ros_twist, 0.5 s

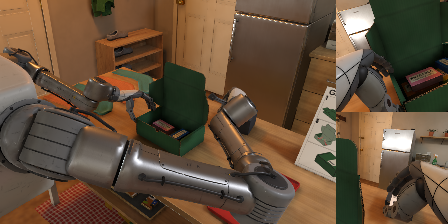R 767 -178 171, 29 58 -76, 91 8 41, 30, tips 15 28 134, 25 74 135, 6 74 135, -11 74 131. L 650 113 70, 28 -38 -88, -94 6 -32, 76, tips 11 -5 133, 25 -97 135, 7 -97 135, -12 -98 132. Base. Camera -106 -634 700, 67 55 -50, 65 -76 3

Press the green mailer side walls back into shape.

right_twist: {linear: {x: -0.183, y: -0.046, z: -0.080}, angular: {x: -0.21, y: 0.08, z: -0.11}}
right_gripper: {position: 0.058}
right_thumb: {thumb_x: -0.004, thumb_y: -0.029, thumb_z: 0.001}
right_index: {index_x: 0.000, index_y: 0.029, index_z: 0.000}
right_middle: {middle_x: 0.000, middle_y: 0.029, middle_z: 0.000}
right_ring: {ring_x: 0.000, ring_y: 0.030, ring_z: 0.000}
left_twist: {linear: {x: -0.001, y: -0.001, z: 0.001}, angular: {x: 0.00, y: 0.00, z: 0.00}}
left_gripper: {position: 0.075}
left_thumb: {thumb_x: 0.000, thumb_y: 0.000, thumb_z: 0.000}
left_index: {index_x: 0.000, index_y: 0.001, index_z: 0.002}
left_middle: {middle_x: -0.001, middle_y: 0.002, middle_z: 0.002}
left_ring: {ring_x: 0.000, ring_y: 0.000, ring_z: 0.000}
cmd_vel: {linear: {x: 0.000, y: 0.000}, angular: {z: 0.000}}
